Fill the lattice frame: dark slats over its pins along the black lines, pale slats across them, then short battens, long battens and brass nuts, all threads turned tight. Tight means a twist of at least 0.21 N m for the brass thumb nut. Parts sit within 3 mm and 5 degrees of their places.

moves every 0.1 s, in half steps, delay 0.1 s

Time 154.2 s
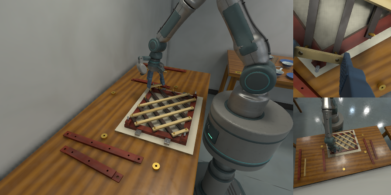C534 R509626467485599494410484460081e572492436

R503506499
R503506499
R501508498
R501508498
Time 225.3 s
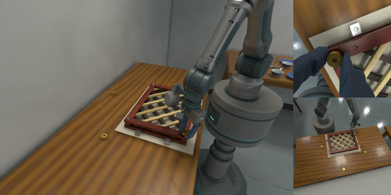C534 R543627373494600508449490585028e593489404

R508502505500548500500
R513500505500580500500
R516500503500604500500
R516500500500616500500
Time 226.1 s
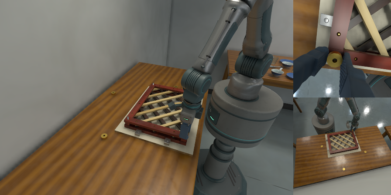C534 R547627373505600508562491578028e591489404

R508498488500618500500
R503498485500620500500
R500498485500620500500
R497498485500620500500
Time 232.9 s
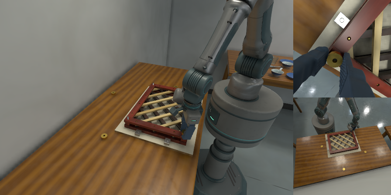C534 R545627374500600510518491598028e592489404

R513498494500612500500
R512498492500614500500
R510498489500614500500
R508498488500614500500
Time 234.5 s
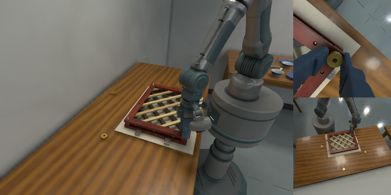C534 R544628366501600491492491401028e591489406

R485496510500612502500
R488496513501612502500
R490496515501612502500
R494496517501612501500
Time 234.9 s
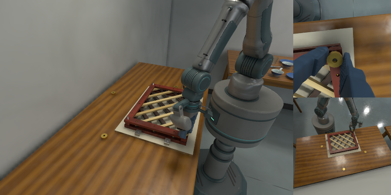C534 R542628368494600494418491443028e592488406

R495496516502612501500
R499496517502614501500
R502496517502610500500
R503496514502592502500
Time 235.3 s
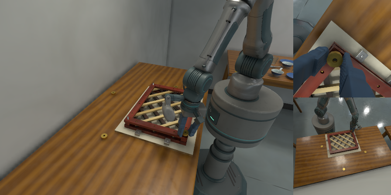C534 R541628371491600501402491517028e593488405

R504496512500566502500
R502496508501536502500
R502496504501514502500
hold
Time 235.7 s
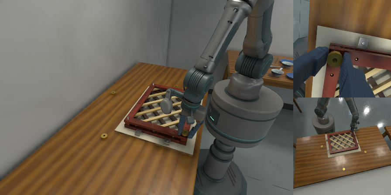C534 R541628372492600503412491546028e593488405

hold
R497496504500500500513
R496496504500496500500
R492496502501478502500
R493498499499454503500
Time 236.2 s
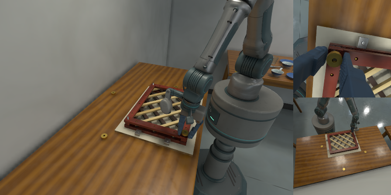C534 R541628372492600504411491545041e592489405

R496498491498424501500
R499498485500402500500
R501496482500388500500
R504498482498386500500
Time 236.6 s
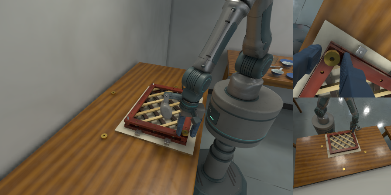C534 R540628370491600500400491501041e592489405

R509498486498386500500
R512498488498388499500
R515496489498388499500
R517496492499386499500
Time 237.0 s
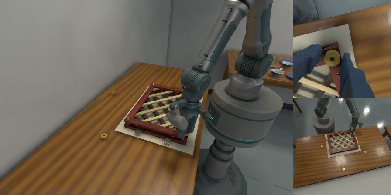C534 R541628367494600493429491430041e592489405

R520498494500386500500
R521498498500386500500
R521498502498386498500
R520498506498386498500
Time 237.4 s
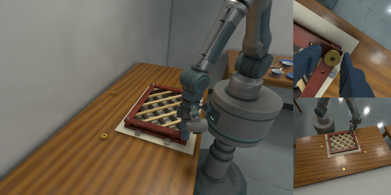C534 R544628365500600491499491400041e591489405

R519498508498388500500
R519496511500388500500
R516496516500386500500
R512498519500386500500
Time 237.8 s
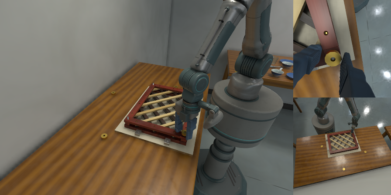C534 R548627366508600495576491436041e591489405

R507498519500386500500
R505498519500388500500
R502498520500388500500
R500498522500388498500
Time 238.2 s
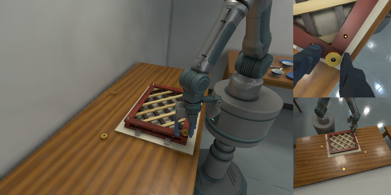C534 R549628370509600502599491509041e591490404

R496496520500386500500
R492496518500386500500
R490498515500388500500
R487498512500388500500
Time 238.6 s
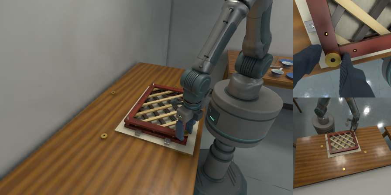C534 R548627374505600508564491577041e591489404

R484498508498388501500
R483496507498390501500
R488498500500408500500
R492498498500432500500
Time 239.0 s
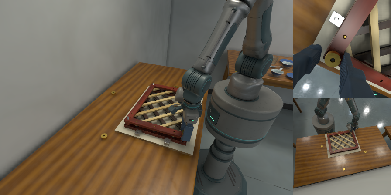C534 R544627375499600509493491599041e592489404

R497498495500464500500
hold
hold
R503498503499500502500
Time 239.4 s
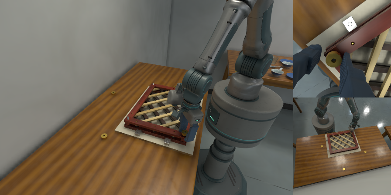C534 R543628374497600509470490595041e592489404

hold
hold
hold
R502496501500500500476
R503496499500504500500
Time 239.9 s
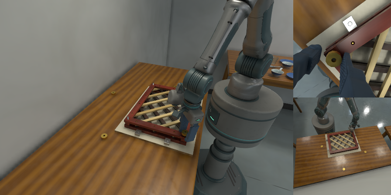C534 R544628374496600509470490595041e592489404

R504498499500522500500
R508498501500546500500
R512498501500576500500
R514498501500600500500
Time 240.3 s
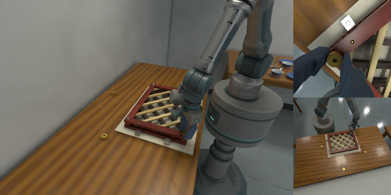C534 R544627374498600510491490599027e592489404

R514498497500610500500
R513498494500612500500
R512498492500614500500
R510498489500614500500
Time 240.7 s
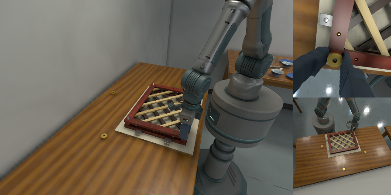C534 R547628373504600508553491584027e591490403

R508498488501612501500
R505498486502612501500
R502498486500612500500
R500498485500614500500
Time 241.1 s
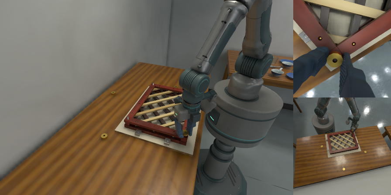C534 R548628371508600504597491521027e590490404

R495498486500614500500
R492498487500614500500
R490498489498612501500
R488498491498612501500
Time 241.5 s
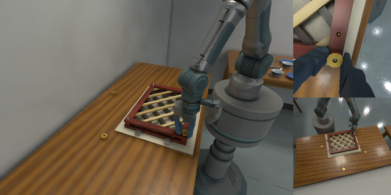C534 R548628368508600497584491446027e590490405

R485498495499612501500
R484498498499612502500
R484498501499612502500
R483498504501612502500
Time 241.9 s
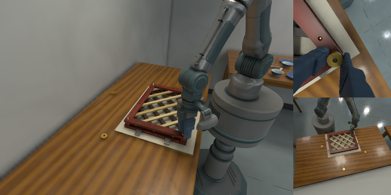C534 R545628366503600491512491401027e591489406

R484498507502612502500
R487498510500614502500
R491496510499614503500
R493496511499612503500
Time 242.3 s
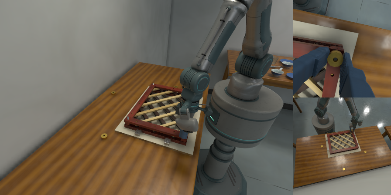C534 R542628367496600493438492422026e592489406

R494496514500612503500
R497498515500614503500
R498498514501614503500
R501496515500610502500
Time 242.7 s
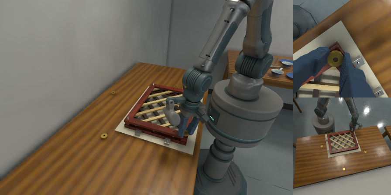C534 R541628370491600498401491488026e592488405

R501496512500592502500
R501496508500568502500
R499496504501538502500
R499496503
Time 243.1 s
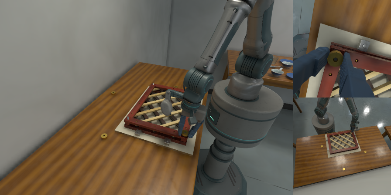C534 R542628372492600503411491544026e592489405

hold
hold
R495496503501500502515
R493496504501496502500
R489496501499478503500
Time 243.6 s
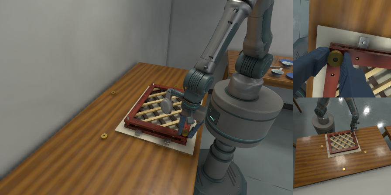C534 R542628372492600504412491547027e592489405

R492498497498454501500
R496498491500424500500
R499498485500402500500
R503498483500390500500
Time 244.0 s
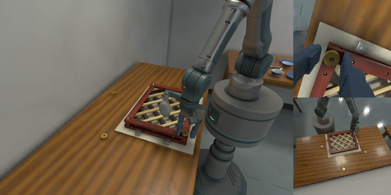C534 R540628371491600501402491519041e592489405

R506498484498386500500
R509496486498386500500
R511496485498386499500
R514496487498388499500
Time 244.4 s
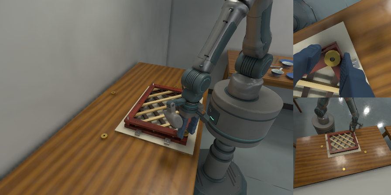C534 R540628368493600495417491446041e592489405

R517498492499386499500
R519498497499386498500
R521498498498386501500
R520498500498388500500
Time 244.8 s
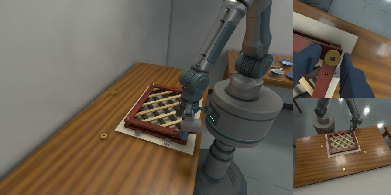C534 R544628365500600491489491401041e591489405

R522498504498386500500
R521498508500386498500
R517498512500386500500
R514498515500388500500
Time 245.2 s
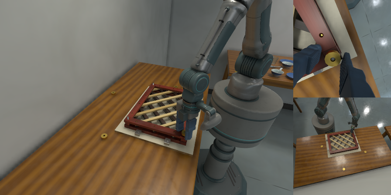C534 R547628366507600494562491422041e591489405

R511498517499388499500
R510498520499386498500
R506498521500386500500
R504498520500386500500
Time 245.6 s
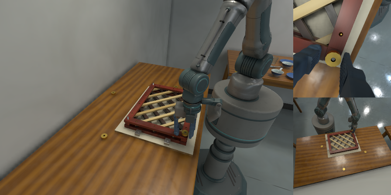C534 R549628369509600500599491489041e591490404

R500498520500388500500
R494498519500388500500
R492498518500386500500
R490498515500386500500
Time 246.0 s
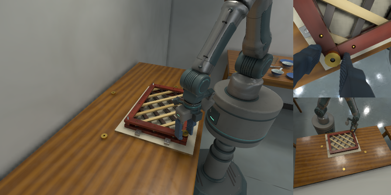C534 R548628373507600506578491562041e591490404

R487496512500388500500
R485496510500388500500
R483498507500390500500
R486498501500408500500
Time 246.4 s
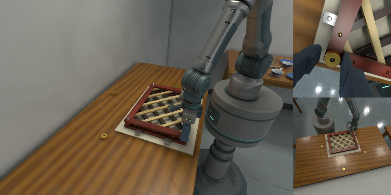C534 R546628375501600509521490597041e592489404

R492498496500434500500
R496496497498464502500
R500498500
R501496503500498500500
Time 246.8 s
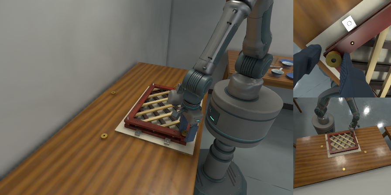C534 R543628374496600509471491595041e592489404

hold
hold
hold
R504498501499500502476
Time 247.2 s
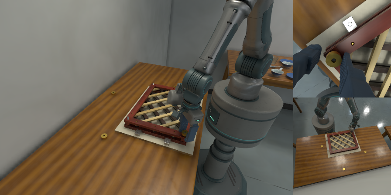C534 R543628374497600509470490595041e592489404

R504498499499504502500
R506498500500522500500
R508498501500546500500
R510498503500576500500
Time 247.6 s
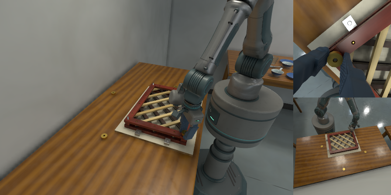C534 R544628373497600509485490598026e592489403

R512498500500598500500
R514498499500610500500
R514498496500614500500
R513498493500614500500
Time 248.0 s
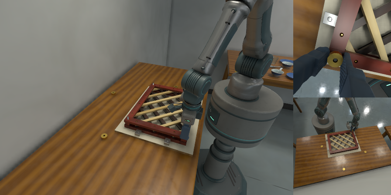C534 R547628373504600508553491584026e591490403

R509498492500614500500
R508498490501614501500
R504498488502614501500
R502498487500614500500
